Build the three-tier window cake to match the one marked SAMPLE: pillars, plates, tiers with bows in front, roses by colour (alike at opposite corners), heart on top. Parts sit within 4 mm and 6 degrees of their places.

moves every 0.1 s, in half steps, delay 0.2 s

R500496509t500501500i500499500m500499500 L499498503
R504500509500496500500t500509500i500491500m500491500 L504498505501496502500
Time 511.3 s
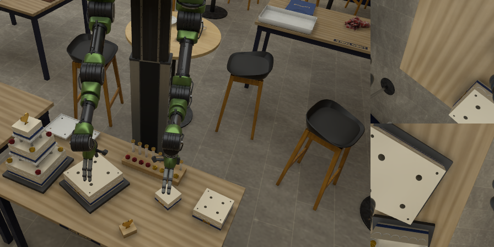C541 R413819529500600500491500400126t500425646i512574647m488574647e409733593 L502819508496588452508548587126t500575645i512426647m488426647e512764606

R510506513497488499500t500512500i500488500m500488500e506514504 L511496506501488506500
R523520516497476499500t500511500i500489500m500489500e519532518 L524492509502476514500
R537536523495460498500t500510499i500490499m500490499e527556527 L537490514505462522500
R552550529493444499500t500511500i500489500m500489500 L551488521507448530500
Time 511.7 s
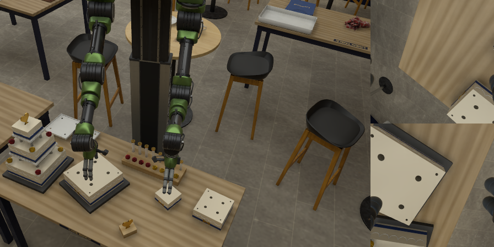C541 R414821529500600500496500400108t500437646i512562647m488562647e410734594 L504819508496588452502548588126t500575645i512426647m488426647e513765606

R564558539493430499500t500511500i500489500m500489500 L564484526509436535500
R573562551494422501500t500512500i500488500m500488500 L573482531510426537500
R578560557495418502500t500511500i500489500m500489500 L576476534511422539500
R581556563497416503500t500511500i500489500m500489500 L577474540511420539500
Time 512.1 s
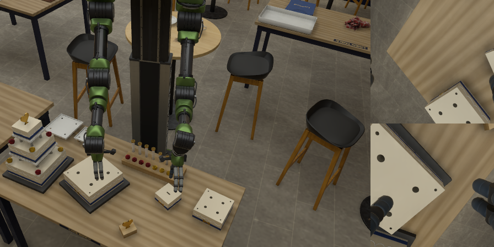C541 R423830534502600496529496404082t500450646i512549647m488549647e417747601 L513817511495589455467541585126t500575645i512426647m488426647e519767608

R581552569499414503500t500511500i500488500m500488500 L577470545513420538500
R583544577502414504500t500512500i500488500m500488500 L579468550514420536500
R584538585503414503500t500512500i500488500m500488500 L581462554515418535500
R584530594503414503500t500505500i500497500m500497500 L582458560518418531500
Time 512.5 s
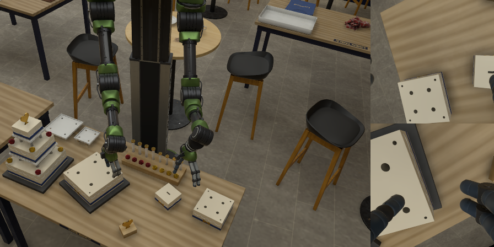C541 R436839543502600497569496428054t500463646i512535647m488535647e425761614 L525813517496591459426525563126t500575645i512426647m488426647e527771614

R584522605502414504500t500510497i500492498m500492498 L581454564518418531500
R585516611502416504500t500505500i500495500m500495500 L583450568519418529500
R583510618502416504500t500510498i500492499m500492499 L585450572520418526500
R582506619501418502500t500519494i500485496m500485496 L585446572520416524500
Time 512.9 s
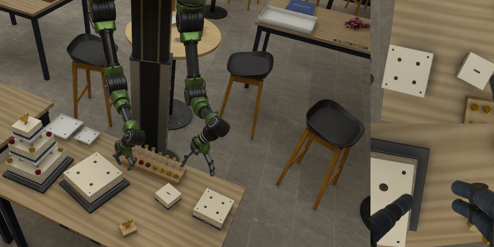C541 R450843559501600499594498467035t500474644i512526646m488526646e430773631 L539806527497594466403506525126t500575645i512426647m488426647e532775621

R581504622501418502500t500504499i500497499m500497499 L585446574521416523500
R581502622500420500500t500493502i500504501m500504501 L586444575521414521500
R581502622500420500500 L587444577520414520500
R580500620500420500500 L588442579518414516500
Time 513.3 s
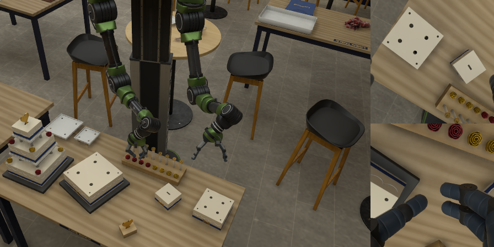C541 R464844577500600500599500512021t500481643i512520645m488520645e430781649 L553798538498597476402493479126t500575645i512426647m488426647e537778628

R577500619500422500500 L588442579519414513500
R569498611500428500500 L588442579518412512500
R560498596500438500500 L588440579517412510500
R543504573500454500500 L588440579517412508500
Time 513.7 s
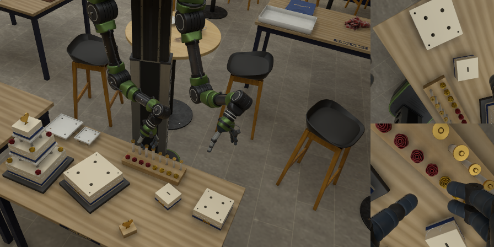C541 R476844596500600500585500552033t500475645i512524646m488524646e427786662 L567789551499599485424489436126t500575645i512426647m488426647e541779633

R527514545500472500500 L588440579518412507500
R512518523 L584444574517416503500
R504514509502494499500 L577448569514422502500
L563458557512436501500
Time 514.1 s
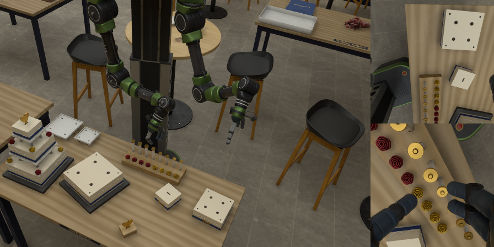C541 R482845605499600499573501568033t500475645i512525646m488525646e425787667 L582780563499600494462494408126t500575645i512426647m488426647e545778635

L546466545509452500500
L528478529506470499500
L514486518504484498500
hold
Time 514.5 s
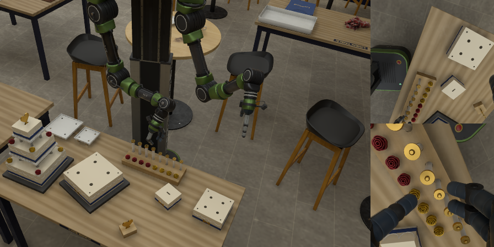C541 R483846605500600500572500569033t500475645i512525646m488525646e425787667 L590775570499600499492499400126t500575645i512426647m488426647e549777635

hold
hold
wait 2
R497498503
L495496504
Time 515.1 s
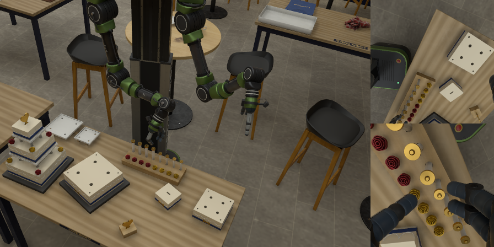C541 R482846605500600500572500569033t500475645i512525646m488525646e425787667 L591774571500600500495500400126t500575645i512426647m488426647e549777635

hold
R497498503
hold
L497498503
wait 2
R494508501
R489518500
R483538501
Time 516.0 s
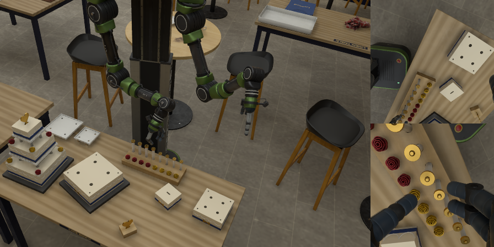C541 R482846605500600500572500569033t500475645i512525646m488525646e425787667 L591774572500600500495500400126t500575645i512426647m488426647e549777635

R482552499499502498500
R487558499
R491556500
R496546502
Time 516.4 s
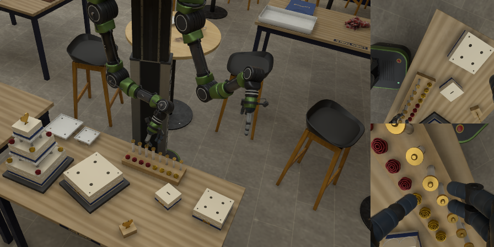C541 R480852605500600500573500569033t500475645i512525646m488525646e423787668 L591774572500600500495500400126t500575645i512426647m488426647e549777635

R499536503
R499522503
hold
hold
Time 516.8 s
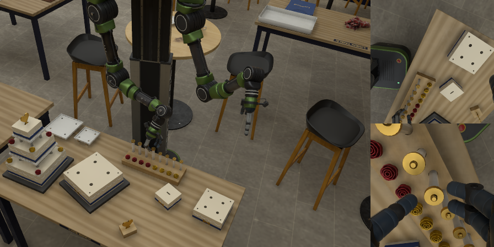C541 R480860605500600500573500568033t500475645i512525646m488525646e424787667 L591774572500600500495500400126t500575645i512426647m488426647e549777635

hold
hold
Rt500507500i500493500m500493500
Rt500503500i500498500m500498500
Rt500513496i500490498m500490498
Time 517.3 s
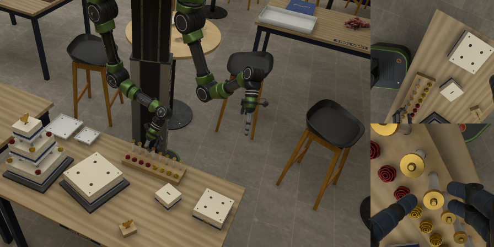C541 R480861605500600500573500568032t500475645i512524646m488524646e424787667 L591774572500600500495500400126t500575645i512426647m488426647e549777635

Rt500504500i500496500m500496500
hold
Rt500501500i500499500m500499500
Rt500514494i500489496m500489496
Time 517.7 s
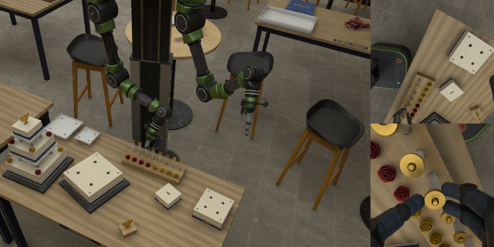C541 R480861605500600500573500568018t500483644i512518646m488518646e424787667 L591774572500600500495500400126t500575645i512426647m488426647e549777635

Rt500525487i500481492m500481492
R498492501t500525486i500480491m500479491
R498480501t500524487i500479491m500478491
R498466501
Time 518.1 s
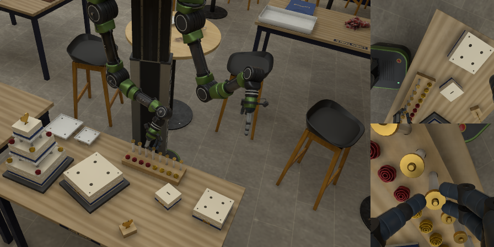C541 R480861605500600500573500568013t500486643i512516645m488517646e424787667 L591774572500600500495500400126t500575645i512426647m488426647e549777635

R497454503m500477490
R489444494498500501500
R471440480497500499500t500519492i500484494m500481493
R444440464497500499500t500515493i500487495m500484494
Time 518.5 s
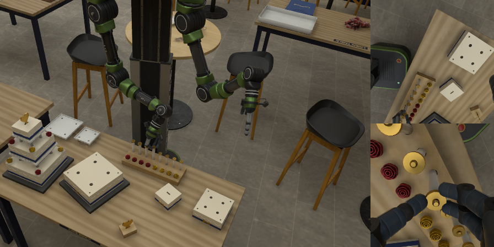C541 R480856605501600500573500568013t500486643i512515645m488517646e423787668 L591774572500600500495500400126t500575645i512426647m488426647e549777635

R416442450
R393444443t500516493
R380446437498502501500
R374450438t500518492i500484494m500482493
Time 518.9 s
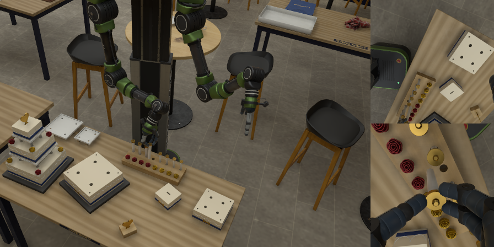C541 R471846599501600499573500568013t500486643i512516645m488517646e418788670 L591774572500600500495500400126t500575645i512426647m488426647e549777635

R370454440t500521490i500482493m500480491
R369456442501502502500t500523488i500480492m500478490
R367460443i500481492
R366462441501502502500t500522489
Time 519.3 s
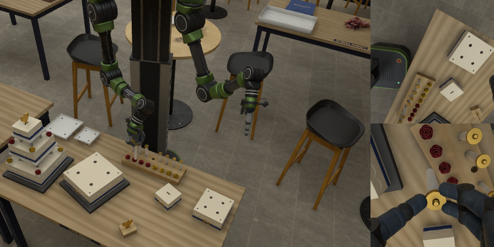C541 R451839588501600499574500568013t500486643i512515645m488517646e413789671 L591774572500600500495500400126t500575645i512426647m488426647e549777635

R365468442
R364472440
R362480441499502503500
R362486441
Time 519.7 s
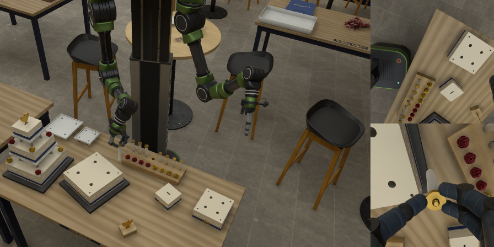C541 R431833579501600500574499567013t500486643i512515645m488517646e411789670 L591774572500600500495500400126t500575645i512426647m488426647e549777635

R362492441
R362498441498502501500
R362502441
R370504444498502501500
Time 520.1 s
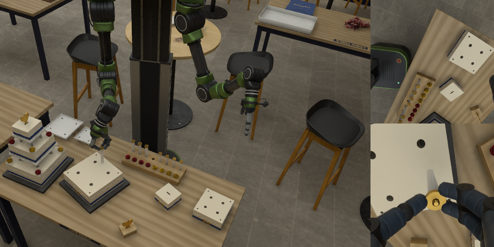C541 R409831569501600500575499567013t500486643i512515645m488517646e409788665 L591774572500600500495500400126t500575645i512426647m488426647e549777635

R381508450
R407512463499502503500
R439520477
R468520488
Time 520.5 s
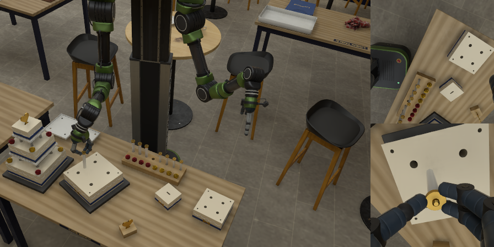C541 R389832560501600500575499566013t500486643i512515645m488517646e406786657 L591774572500600500495500400126t500575645i512426647m488426647e549777635

R488514497t500519491i500484494m500480492
R496506500t500514495i500489496m500485494
hold
Ri500488496
